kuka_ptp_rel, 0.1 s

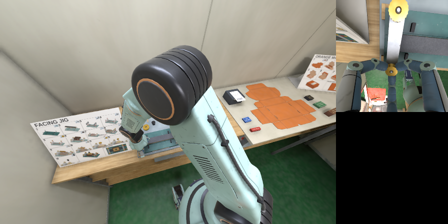R joints -41 31 118 -10 26 164, 312 286 69, 0 0 -100, -41 -91 0, 18, tips 0 -18 132, 14 8 132, -14 8 132. Torso joints 290. Base. Camera 44 192 734, 59 -15 -79, -24 -97 0

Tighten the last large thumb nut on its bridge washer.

PTP_REL {A1 0.01, A2 -0.06, A3 0.02, A4 0.08, A5 0.05, A6 -0.38}
GRIP(3.7)
SET_thumb({thumb_x 0.0, thumb_y -1.7, thumb_z 0.8})
SET_index({index_x 2.7, index_y 1.5, index_z 2.4})
SET_middle({middle_x -1.7, middle_y 1.8, middle_z 1.9})
